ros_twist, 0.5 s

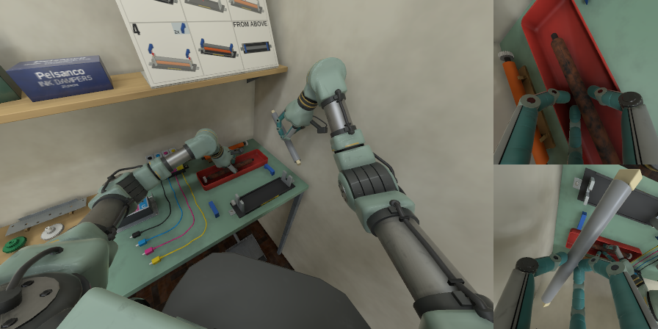R 658 30 228, 26 31 -91, -59 80 10, 15, tips 0 -23 146, 6 10 142, -6 10 141. L 645 248 26, 48 -18 -86, -63 -75 -19, 27, tips 0 29 146, 14 -10 142, -15 -10 143. Base. Head 16 42. Camera 108 24 559, 71 20 -67, 27 -96 0

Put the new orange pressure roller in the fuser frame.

right_twist: {linear: {x: 0.000, y: 0.000, z: 0.000}, angular: {x: 0.00, y: 0.00, z: 0.00}}
right_gripper: {position: 0.000}
right_thumb: {thumb_x: 0.000, thumb_y: 0.000, thumb_z: 0.000}
right_index: {index_x: 0.000, index_y: 0.000, index_z: 0.000}
right_middle: {middle_x: 0.000, middle_y: 0.000, middle_z: 0.000}
left_twist: {linear: {x: 0.013, y: 0.021, z: 0.098}, angular: {x: 0.01, y: -0.01, z: 0.24}}
left_gripper: {position: 0.044}
left_thumb: {thumb_x: 0.000, thumb_y: 0.005, thumb_z: 0.001}
left_index: {index_x: 0.025, index_y: -0.010, index_z: 0.009}
left_middle: {middle_x: -0.021, middle_y: -0.010, middle_z: 0.007}
cmd_vel: {linear: {x: 0.000, y: 0.000}, angular: {z: 0.000}}
head: {pan: 0.00, tilt: 0.00}
